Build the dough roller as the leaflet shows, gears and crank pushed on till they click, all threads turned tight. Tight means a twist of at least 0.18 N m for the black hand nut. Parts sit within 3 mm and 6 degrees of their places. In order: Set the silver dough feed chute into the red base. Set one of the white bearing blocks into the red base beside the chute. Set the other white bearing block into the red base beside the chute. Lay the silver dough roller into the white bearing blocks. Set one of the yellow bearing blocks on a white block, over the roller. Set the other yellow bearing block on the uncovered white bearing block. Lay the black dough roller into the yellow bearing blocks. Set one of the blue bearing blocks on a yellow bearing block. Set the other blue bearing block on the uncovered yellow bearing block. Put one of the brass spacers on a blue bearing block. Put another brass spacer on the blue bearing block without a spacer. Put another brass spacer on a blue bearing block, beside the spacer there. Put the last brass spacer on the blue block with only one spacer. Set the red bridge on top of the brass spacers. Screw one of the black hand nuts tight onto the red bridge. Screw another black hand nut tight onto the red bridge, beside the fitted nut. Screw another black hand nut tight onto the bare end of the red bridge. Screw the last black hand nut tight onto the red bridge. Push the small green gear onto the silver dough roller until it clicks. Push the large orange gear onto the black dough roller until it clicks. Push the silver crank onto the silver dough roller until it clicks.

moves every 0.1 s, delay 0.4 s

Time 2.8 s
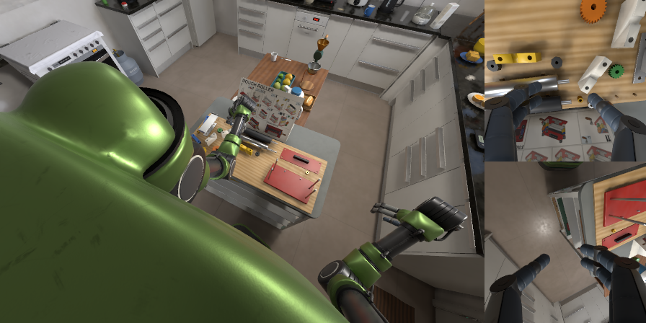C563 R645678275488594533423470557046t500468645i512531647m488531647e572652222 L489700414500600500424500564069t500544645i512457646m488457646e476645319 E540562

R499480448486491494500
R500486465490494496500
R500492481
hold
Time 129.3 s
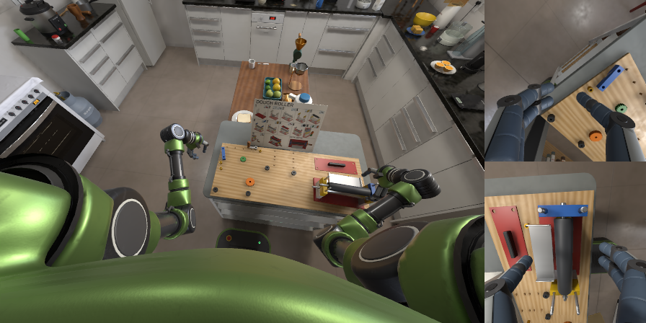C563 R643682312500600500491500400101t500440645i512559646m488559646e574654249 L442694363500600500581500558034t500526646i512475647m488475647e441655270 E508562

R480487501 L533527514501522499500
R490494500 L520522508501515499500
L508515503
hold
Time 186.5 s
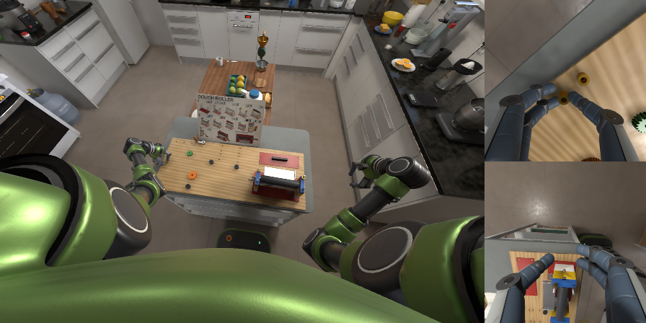C563 R620667314500600500500500400032t500475646i512524646m488524647e566656246 L377726368500600499577501563014t500513646i512478647m488486647e413641292 E508562

L559476472500508500500
L561476473500508499500
L562477474500508499500
L561478475500507499500
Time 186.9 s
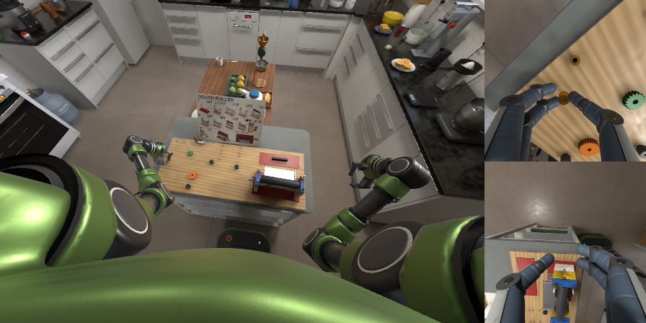C563 R620667314500600500500500400032t500475646i512524646m488524647e566656246 L385718364500600500580501560014t500513646i512478647m488486647e419646286 E508562

L562479475500507499500
L561479476500507499500
L562478476500507499500
L562479477500506500500
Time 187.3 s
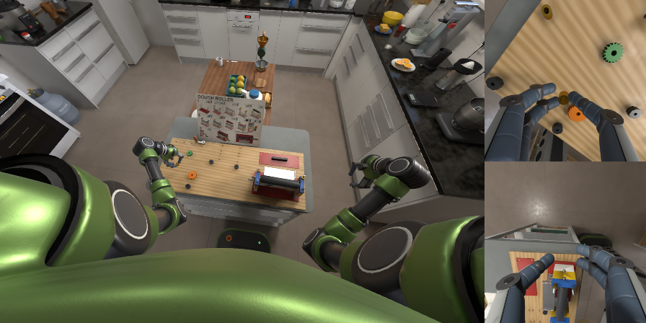C563 R620667314500600500500500400032t500475646i512524646m488524647e565656246 L405710356499600500586500552014t500513646i512478647m488486647e431653273 E508562

L562479477500506500500
L562480478499506499500
L562480478499506499500
L562481478500506499500
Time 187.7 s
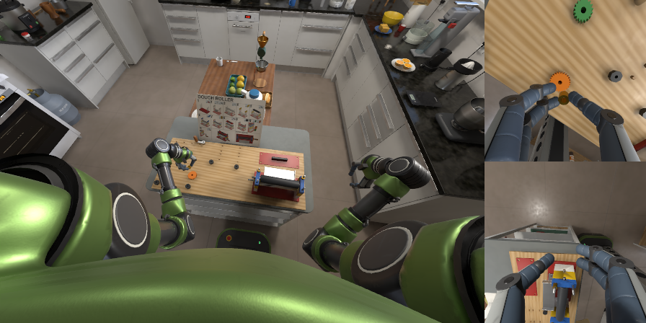C563 R620667314500600500500500400032t500475646i512524646m488524647e565656246 L426703348500600500589500545014t500513646i512478647m488486647e440656261 E508562

L562481479500506499500
L562481479500506499500
L562481479500505499500
L563482480500505499500
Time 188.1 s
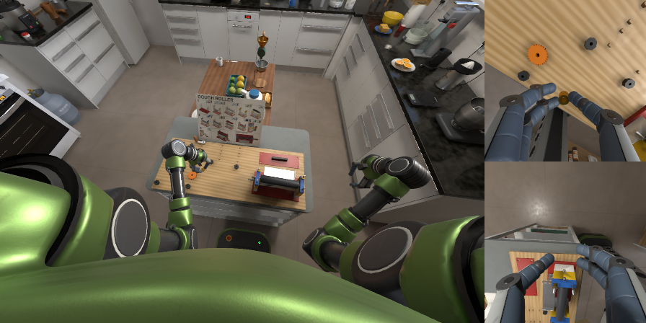C563 R620667314500600500500500400032t500475646i512524646m488524647e565656247 L447696341499600500592501538014t500513646i512478647m488486647e444657251 E508562

L563482480500505499500
L564483481500506499500
L564483481500506499500
L564484481500506499500
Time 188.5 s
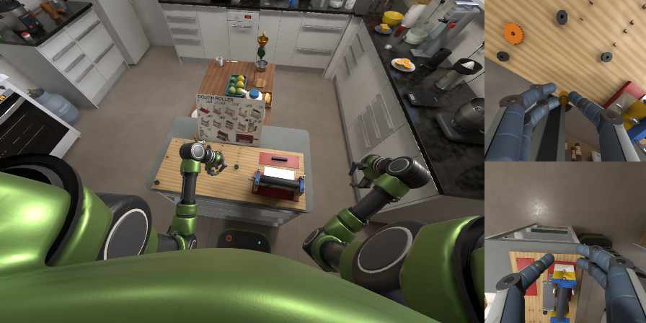C563 R620667314500600500500500400032t500475646i512524646m488524647e565656247 L469689334499600500595501532014t500513646i512478647m488486647e444657246 E508562

L564484481500506499500
L564485481500506499500
L564486481500506499500
L565487482500506499500
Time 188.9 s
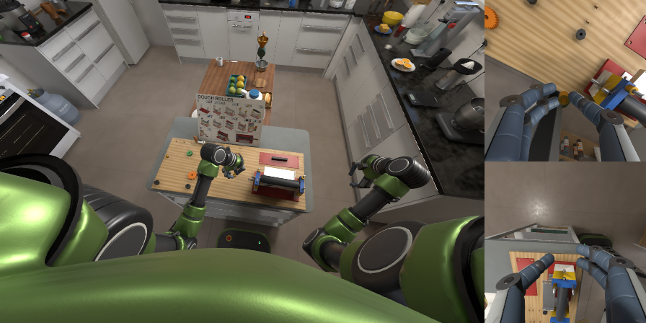C563 R620667314500600500500500400032t500475646i512524646m488524647e565656247 L491684327499600500597501526014t500513646i512478647m488486647e443657247 E508562

L565488483499507499500
L565489483499507499500
L565490483500507499500
L566492484500507499500
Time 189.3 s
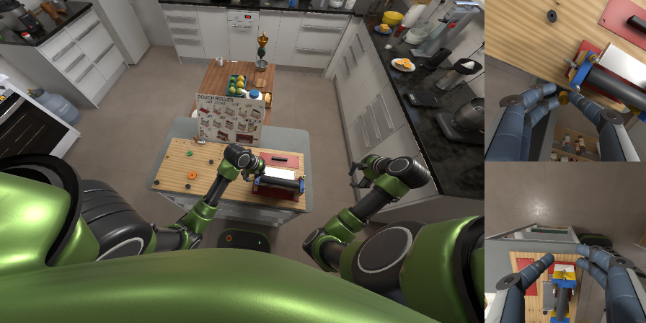C563 R620667314500600500500500400032t500475646i512524646m488524647e565656247 L513679321499600501598501519014t500513646i512478647m488486647e446657254 E508562

L566494485500508499500
L566498486500509499500
L565502487500509499500
L563508490500510499500
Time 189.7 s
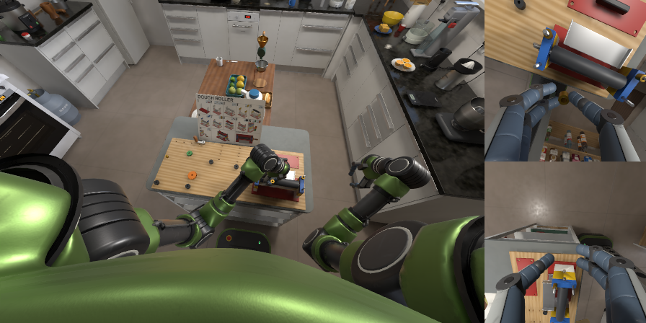C563 R620667314500600500500500400032t500475646i512524646m488524647e565656246 L536675315499600500599501511014t500513646i512478647m488486647e457655262 E508562

L557514493500510499500
L542518496500508498500
L524520498500505498500
L509515499
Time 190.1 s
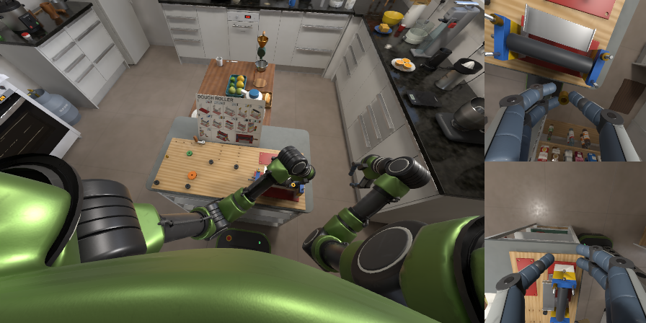C563 R620667314500600500500500400032t500475646i512524646m488524647e565656246 L559675311499600500600501500014t500513646i512478647m488486647e471651268 E508562

L501507499500501499500
hold
hold
hold
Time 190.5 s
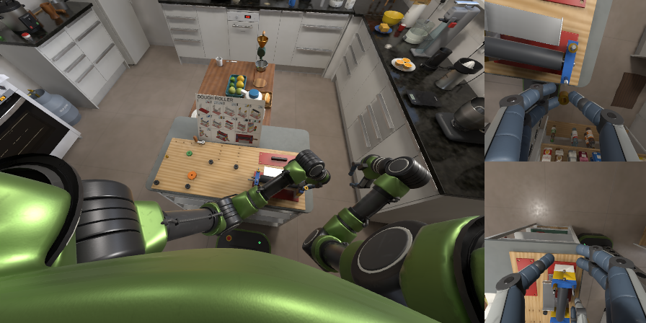C563 R619667314500600500500500400032t500475646i512524646m488524647e564656246 L572681310500600500600500491014t500513646i512478647m488486647e481647271 E508562

hold
hold
L498499500
L497499500
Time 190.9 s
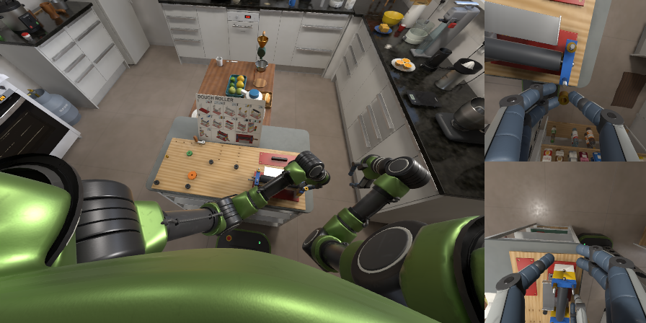C563 R620667314500600500500500400032t500475646i512524646m488524647e565656246 L573682310500600500600500491014t500513646i512478647m488486647e482647271 E508562

hold
hold
hold
hold
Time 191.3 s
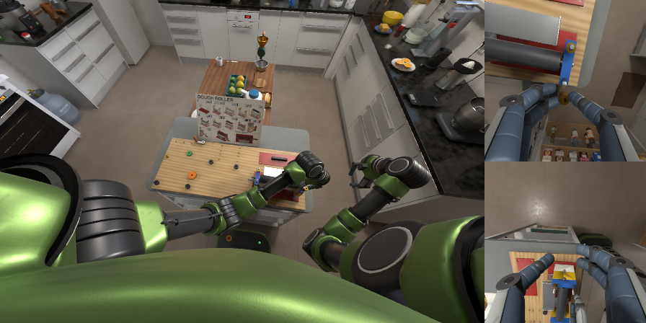C563 R620667314500600500500500400032t500475646i512524646m488524647e565656246 L573682310500600500600500491014t500513646i512478647m488486647e481647271 E508562

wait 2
L500500504501501501500
L501502508502501501500
L501503509
L500504505501500501500
L499505501
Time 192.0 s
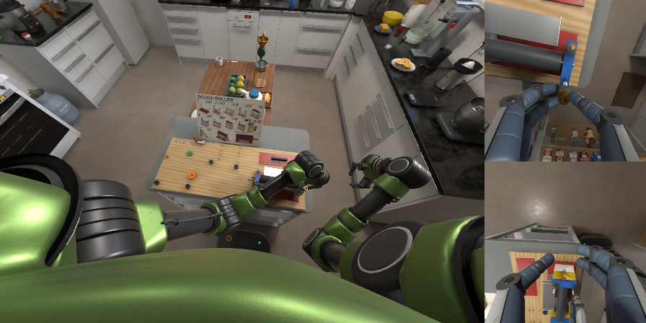C563 R620667314500600500500500400032t500475646i512524646m488524647e565656246 L573682310500600500600500491014t500513646i512478647m488486647e481647271 E508562

L498506499
L498508499
L498511499
L499513499
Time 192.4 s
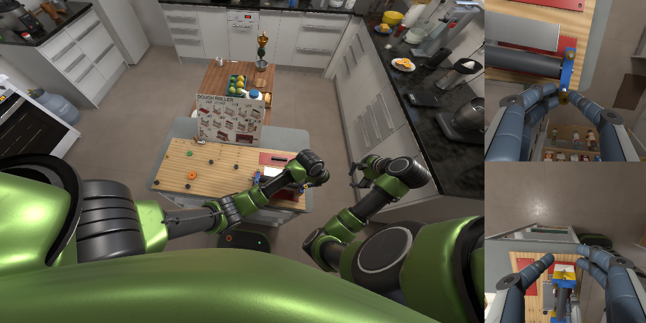C563 R620667314500600500500500400032t500475646i512524646m488524647e565656246 L573684313499600501599501490014t500513646i512478647m488486647e482646272 E508562

L499514499
L499510499
hold
hold
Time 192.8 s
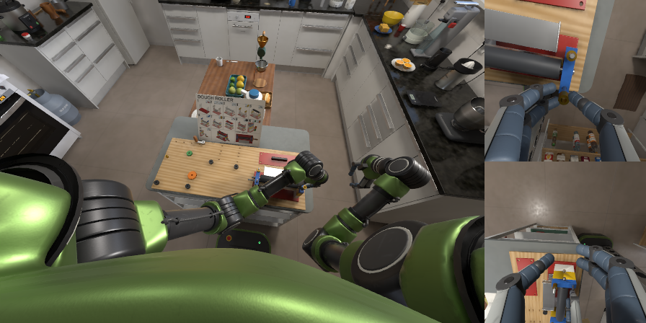C563 R620667314500600500500500400032t500475646i512524646m488524647e565656246 L573687313498600501599502490014t500513646i512478647m488486647e482646272 E508562

hold
L499502499
L499506499
L499510499
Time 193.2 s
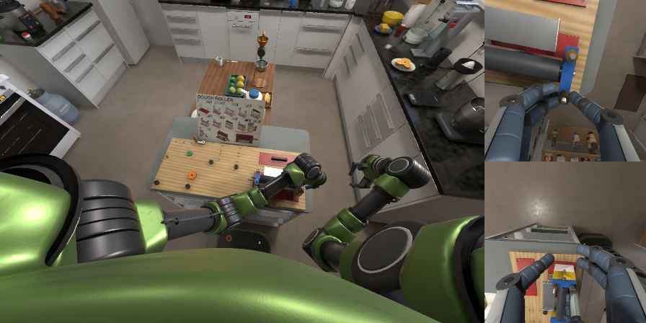C563 R620667314500600500500500400032t500475646i512524646m488524647e565656246 L573690313498600501600502490014t500513646i512478647m488486647e482646272 E508562

L498510499
hold
L499502499
hold
hold
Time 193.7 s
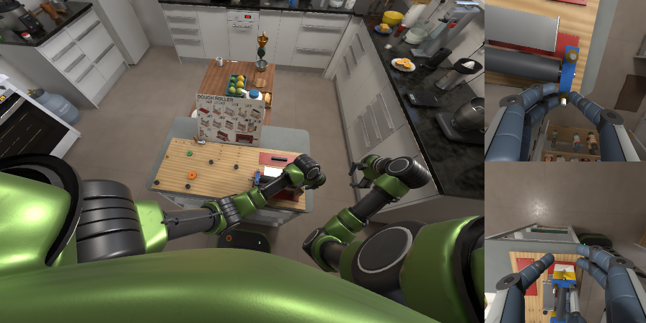C563 R620667314500600500500500400032t500475646i512524646m488524647e565656246 L573693313498600501599502490014t500513646i512478647m488486647e482646272 E508562

L499500499t500499500m500502500
L499499499t500499500m500501500
Lt500501500i500499500m500499500
L499498499t500502500i500497500m500498500
L498492500t500504500i500496500m500497500
L497483502t500505500i500495500m500496500
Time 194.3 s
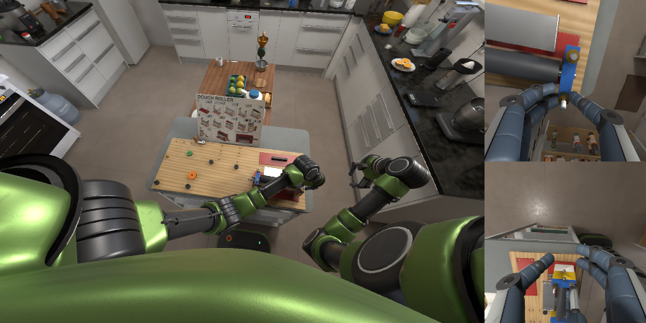C563 R620667314500600500500500400032t500475646i512524646m488524647e565656247 L573694313499600501599502490015t500513646i512478647m488485647e482647272 E508562

L491472511t500508500m500494500
L482466520i500500499m500496499
L469466530500498500500t500504499i500503499
L457472534500496500500i500505500
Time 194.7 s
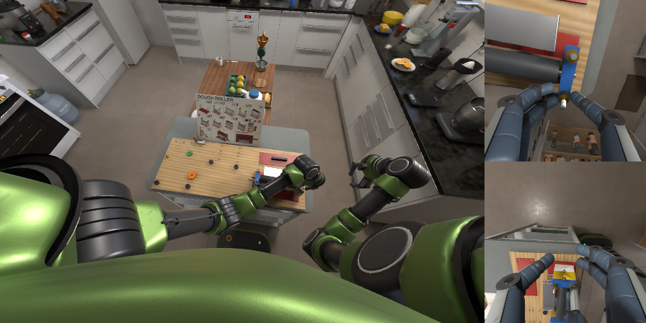C563 R620667314500600500500500400032t500475646i512524646m488524647e565656246 L573693313498600501599502490020t500516646i512475647m488483648e481647272 E508562

L448480535500490500500
L443487534500485500500
L440494531500482500500
L438498530500482500500
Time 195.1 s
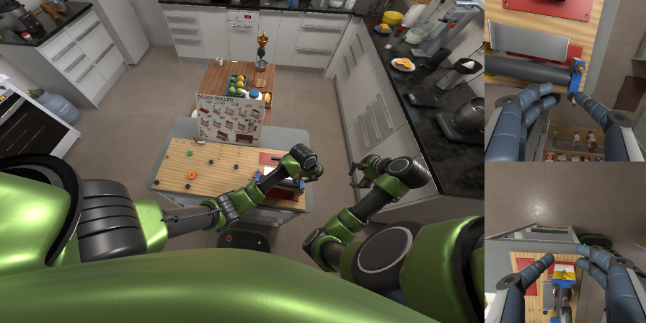C563 R619667314500600500500500400032t500475646i512524646m488524647e565656247 L567682320499600501600501491029t500523646i512475646m488479647e480646274 E508562

L437502528500482500500
L437505527500483501500
R499499499 L437507525500484501500
L437509524500485501500
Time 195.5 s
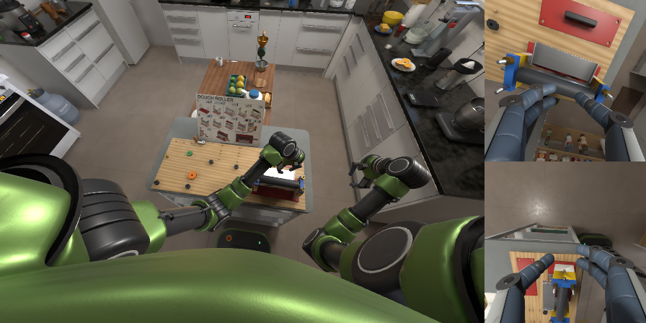C563 R620667314500600500500500400032t500475646i512524646m488524647e565656246 L548678332499600501600501508028t500523645i512478647m488478647e472649275 E508562

L436509523500485500500
L436511523500485500500
L436512522501486500500
L436513521501486500500
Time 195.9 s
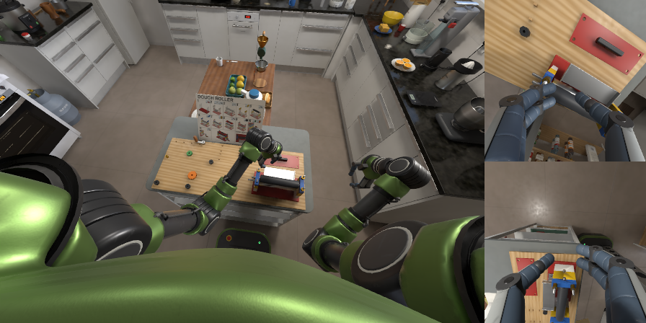C563 R620667314500600500500500400032t500475646i512524646m488524647e565656246 L527680341499600500596501528028t500523645i512478647m488478647e462653272 E508562

L436513520501487501500
L436513520500487501500
L436514520500487501500
L436515519500487500500
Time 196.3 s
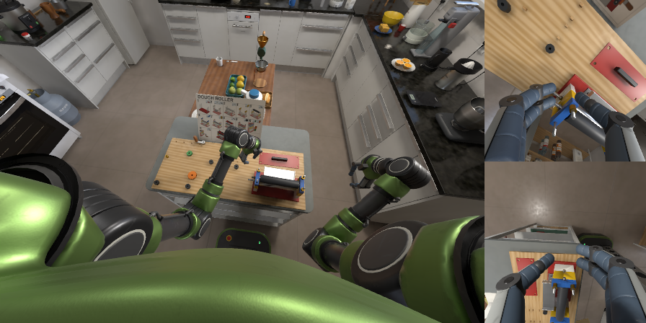C563 R620667314500600500500500400032t500475646i512524646m488524647e565656246 L505684350500600500590500544028t500523645i512478647m488478647e454655269 E508562

L436515518500487500500
L436516517500487500500
L436516517500487501500
L435516517501487501500
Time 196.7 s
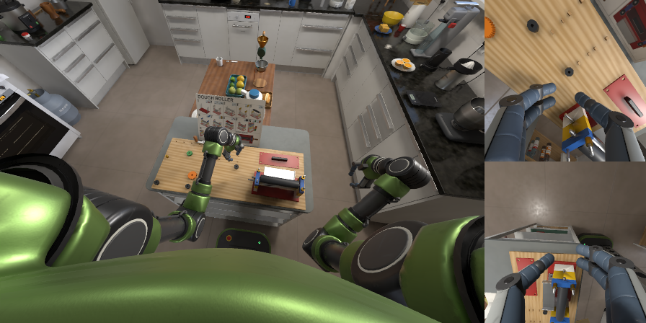C563 R620667314500600500500500400032t500475646i512524646m488524647e565656246 L484688357499600500582501557028t500523645i512478647m488478647e449655266 E508562

L435515516501487501500
L435515515501487500500
L436515514500487500500
L435515514500486500500
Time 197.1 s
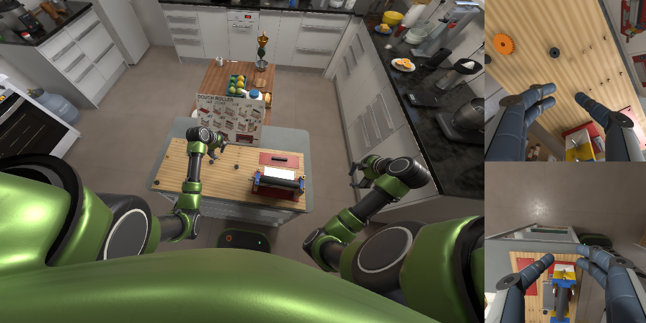C563 R620667314500600500500500400032t500475646i512524646m488524647e565656246 L462694363500600499572501569028t500523645i512478647m488478647e446656266 E508562

L435516513500486501500
L435515513501486501500
L435515512500486501500
L435514511500486500500
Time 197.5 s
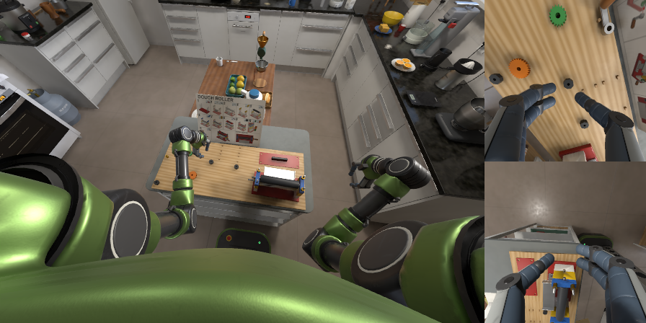C563 R620667314500600500500500400032t500475646i512524646m488524647e565656246 L440699369500600500560500580028t500523645i512478647m488478647e442655269 E508562

L434514510500485500500
L434513508501485501500
L434512507501484501500
L434511506501483501500
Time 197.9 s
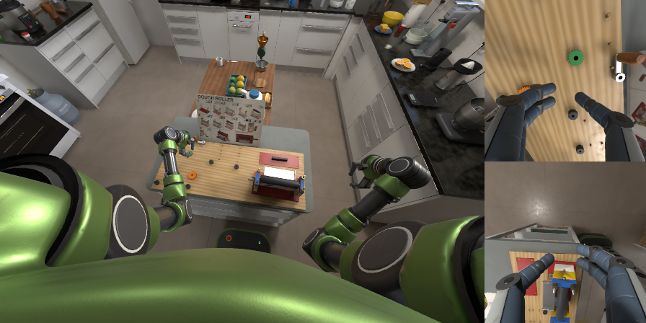C563 R620667314500600500500500400032t500475646i512524646m488524647e565656246 L418705373500600499546500589028t500523645i512478647m488478647e437653275 E508562

L435510504500483500500
L440509502500483500500
L455510501500487501500
L473512500500492501500
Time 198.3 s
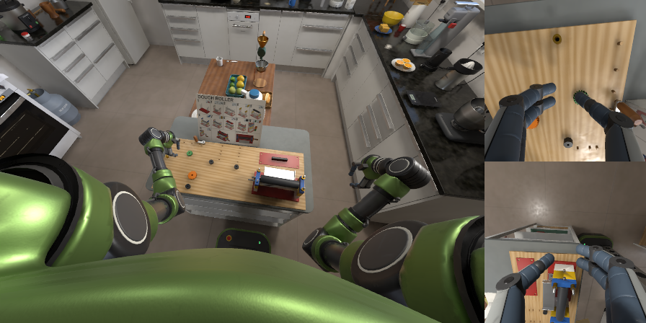C563 R620667314500600500500500400032t500475646i512524646m488524647e566656246 L395710377501600500529500596028t500523645i512478647m488478647e430650282 E508562

L489510499
hold
hold
hold
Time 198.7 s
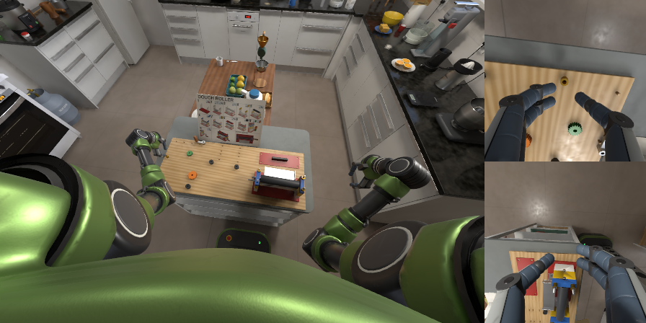C563 R620667314500600500500500400032t500475646i512524646m488524647e566656246 L377714378501600500511500599028t500523645i512478647m488478647e421646288 E508562

hold
hold
hold
hold
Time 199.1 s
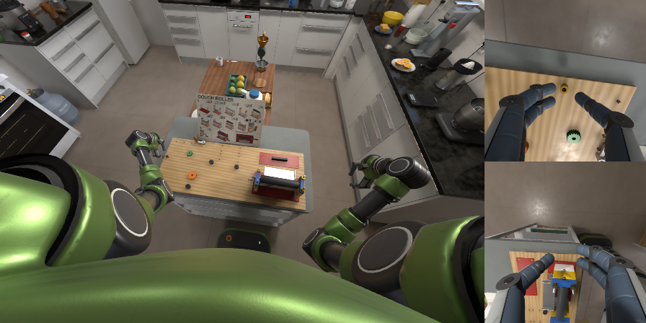C563 R620667314500600500500500400032t500475646i512524646m488524647e566656246 L375716378500600500510500600028t500523645i512478647m488478647e419645289 E508562

L501499499
hold
hold
L501499499
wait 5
L500510499501499500500
L501521498
L501528498
L500526499
L500517499
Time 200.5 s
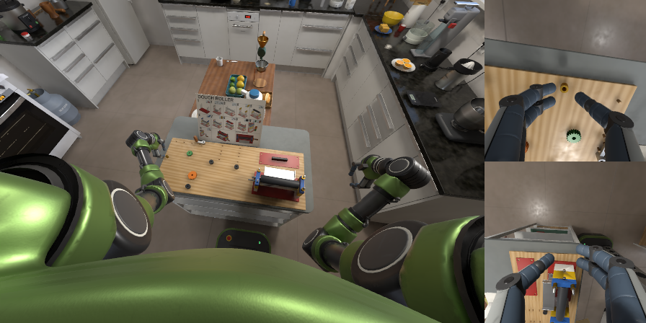C563 R620667314500600500500500400032t500475646i512524646m488524647e566656246 L375716378500600500510500600028t500523645i512478647m488478647e420645289 E508562

hold
hold
hold
hold
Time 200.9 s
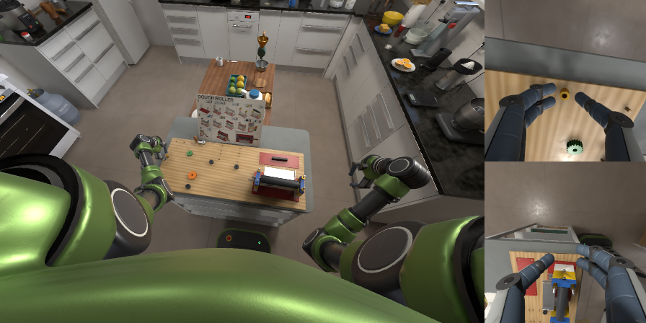C563 R620667314500600500500500400032t500475646i512524646m488524647e566656246 L375724378501600500509500600028t500523645i512478647m488478647e419644290 E508562

Lt500495501m500504501
Lt500496501
Lt500495501
Lt500494500m500505500
Lt500493499m500505499
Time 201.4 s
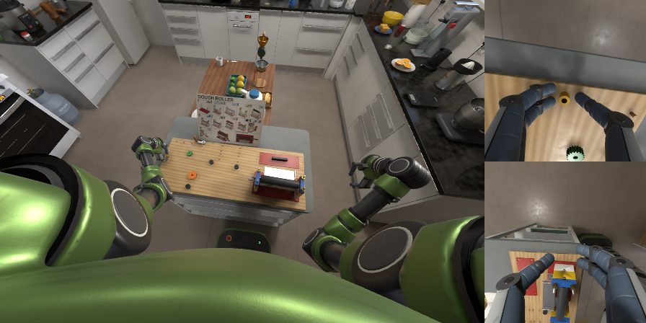C563 R620667314500600500500500400032t500475646i512524646m488524647e566656246 L375726378500600500509500600028t500523645i512478647m488478647e418644291 E508562

Lm500506499
hold
Lt500496499m500506499
Lt500495499
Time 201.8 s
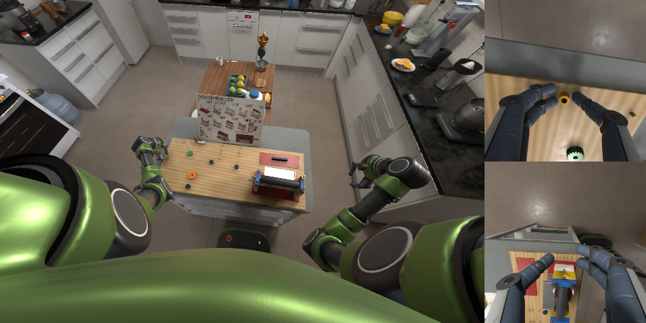C563 R620667314500600500500500400032t500475646i512524646m488524647e566656246 L375726378500600500509500600020t500518646i512478647m488482648e418644291 E508562

Lt500493499m500507498
hold
Lt500493498m500508497
hold
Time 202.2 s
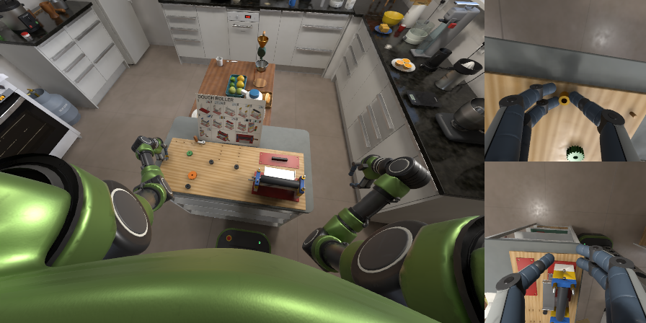C563 R620667314500600500500500400032t500475646i512524646m488524647e566656246 L375726378500600500509500600015t500514646i512478647m488485647e418644291 E508562

L501498499
L503489498
L508480496
L523475490
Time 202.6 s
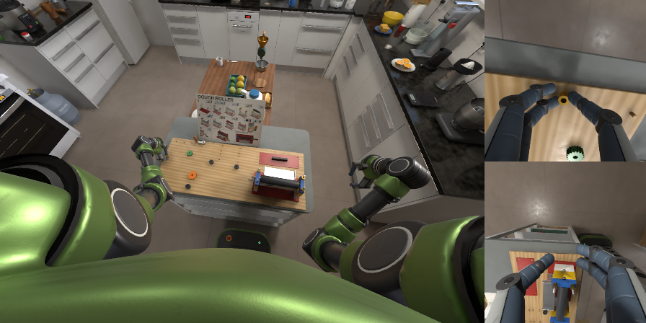C563 R620667314500600500500500400032t500475646i512524646m488524647e566656246 L375726378500600500509500600014t500512646i512478647m488485648e418644291 E508562

L542477482500501500500
L557480476500506500500
L563481474500512500500
L564481474500518500500
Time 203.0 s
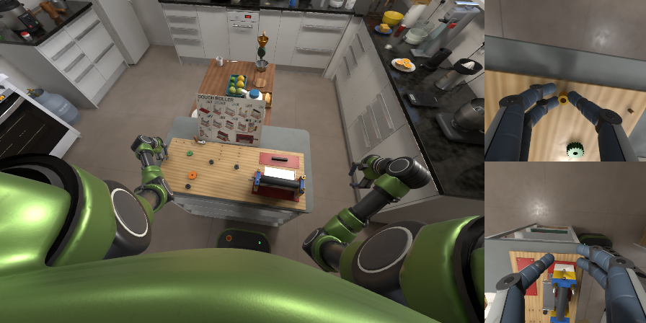C563 R620667314500600500500500400032t500475646i512524646m488524647e566656246 L376723377500600500509500600013t500512646i512478647m488485648e420645289 E508562

L563481474500521500500
L563481474500522499500
L563482473499522499500
L563482473499521499500
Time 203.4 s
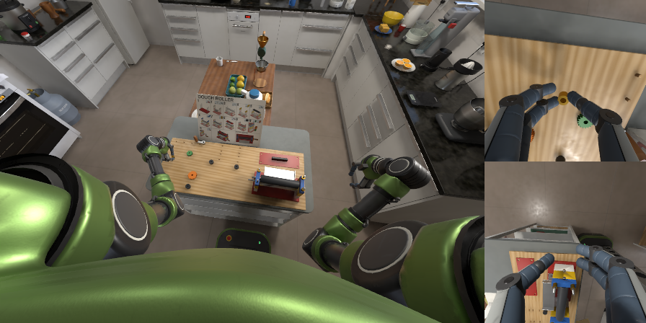C563 R620667314500600500500500400032t500475646i512524646m488524647e566656246 L392716371500600501515499599013t500512646i512478647m488485648e430652277 E508562

L563482474500520500500
L563481474500519499500
L563481474500519499500
L563481474500519499500
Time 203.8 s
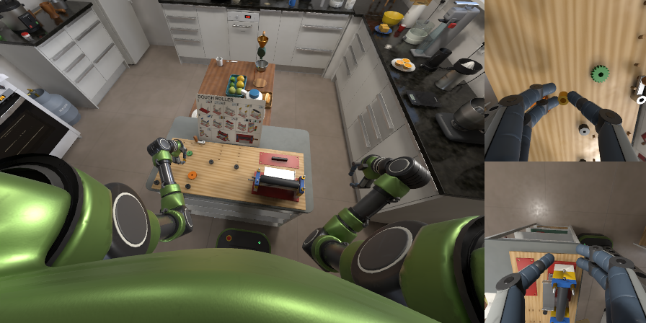C563 R620667314500600500500500400032t500475646i512524646m488524647e565656246 L414710362500600501538499592013t500512646i512478647m488485648e439656265 E508562

L563482474500519499500
L563482474499519499500
L562482474499519499500
L562481474499519499500
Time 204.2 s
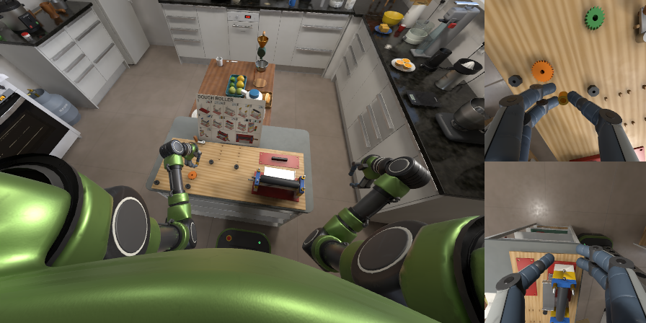C563 R620667314500600500500500400032t500475646i512524646m488524647e565656246 L435703354500600501559500581013t500512646i512478647m488485648e444657255 E508562

L563481474500520499500
L563481474500520499500
L563482474500521499500
L563482473500521499500
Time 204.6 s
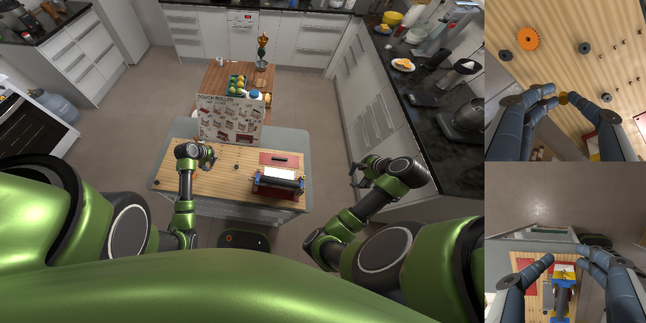C563 R620667314500600500500500400032t500475646i512524646m488524647e565656247 L457697345500600500575500566013t500512646i512478647m488485648e445657248 E508562

L564482474500522499500
L564481474499521499500
L563481475499520499500
L562481475499514499500
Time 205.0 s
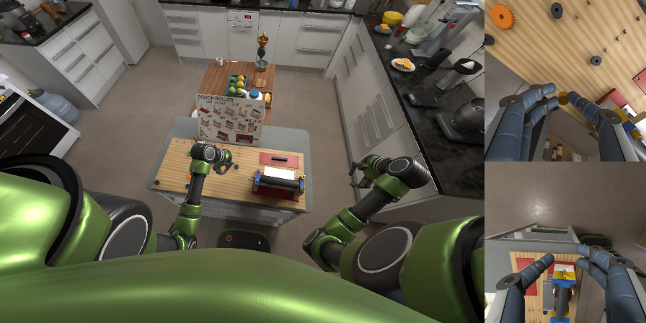C563 R620667314500600500500500400032t500475646i512524646m488524647e565656247 L478691336500600500589500546013t500512646i512478647m488485648e443657246 E508562

L558484477
L544493482
L527502488
L512506494
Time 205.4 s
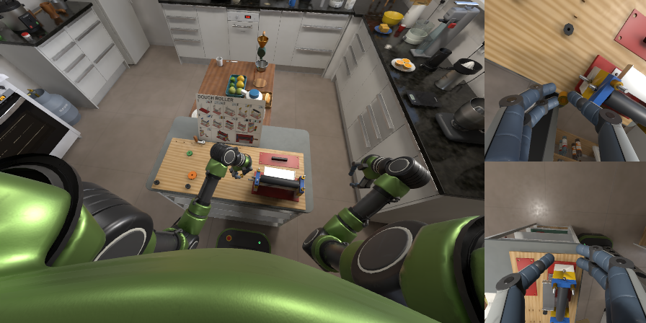C563 R620667314500600500500500400032t500475646i512524646m488524647e565656247 L500685327499600500597500523013t500512646i512478647m488485648e444657251 E508562

hold
hold
hold
hold
